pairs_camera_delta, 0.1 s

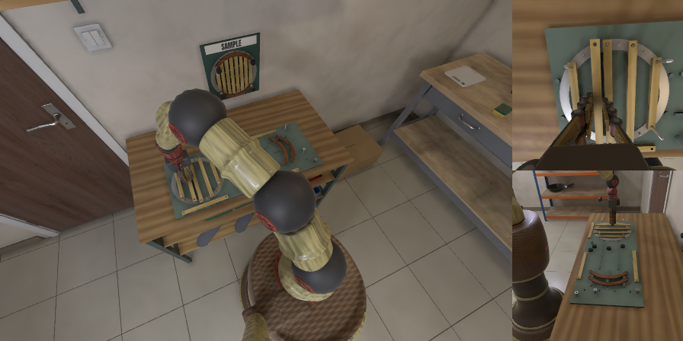R -327 34 1003, -1 51 86, 92 -32 20, 17. Camera 938, 1 -51 -86

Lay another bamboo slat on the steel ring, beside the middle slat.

position x=+1 y=+3 z=+2 rotation rx=+0.0 ry=-0.2 rz=-0.5 grip=-8
